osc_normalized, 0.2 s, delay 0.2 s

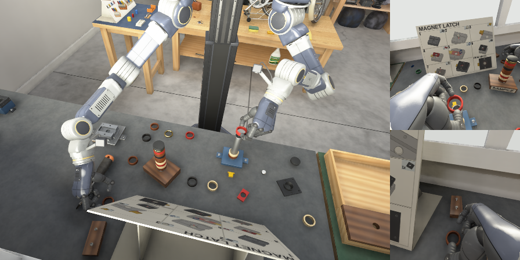R 686 -377 30, 14 50 -86, 97 -26 0, 26, tips 17 19 106, 17 75 107, 6 43 74, -10 40 66, -22 39 60. L 486 39 164, -3 -51 -86, -100 7 0, 19, tips 17 -23 107, 17 -68 108, 6 -45 62, -10 -43 56, -22 -42 51. Base. Camera 953 -118 703, -65 1 -76, -4 100 5

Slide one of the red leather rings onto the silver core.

[0.000, 0.000, 0.000, 0.000, 0.000, 0.000, 0.46, 0.000, 0.000, 0.000, 0.000, 0.000, 0.000, 0.000, 0.000, 0.000, 0.000, 0.000, 0.000, 0.000, 0.000, 0.000, 0.000, 0.000, 0.000, 0.000, 0.000, 0.000, 0.94, 0.000, 0.000, 0.000, 0.000, 0.000, 0.000, 0.000, 0.000, 0.000, 0.000, 0.000, 0.000, 0.000, 0.000, 0.000, 0.000, 0.000, 0.000]
